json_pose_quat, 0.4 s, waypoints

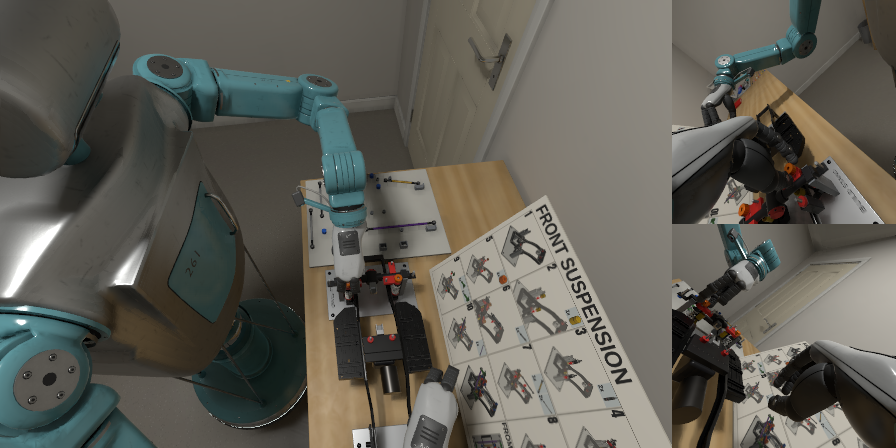R 529 -206 146, 35 44 -82, 29 78 55, 12, tips 15 33 124, 21 60 125, 4 60 125. L 385 -15 115, 1 -3 -100, -14 99 -3, 0, tips 5 -36 125, 26 -55 125, 7 -45 69. Base. Camera 405 -289 732, -6 55 -83, 100 3 -6
{"right": {"position": [0.529, -0.206, 0.146], "rotation": [0.134, 0.195, 0.935, 0.265], "gripper": 0.012, "thumb": [0.015, 0.033, 0.124], "index": [0.021, 0.060, 0.125], "middle": [0.004, 0.060, 0.125]}, "left": {"position": [0.385, -0.015, 0.115], "rotation": [0.005, -0.072, 0.997, -0.015], "gripper": 0.000, "thumb": [0.005, -0.036, 0.125], "index": [0.026, -0.055, 0.125], "middle": [0.007, -0.045, 0.069]}, "base": [0.000, 0.000, 0.000]}

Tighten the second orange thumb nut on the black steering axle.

{"right": {"index": [0.022, 0.060, 0.125]}, "left": {"position": [0.385, -0.016, 0.114], "gripper": 0.009, "thumb": [0.015, -0.029, 0.124], "index": [0.017, -0.063, 0.125]}}
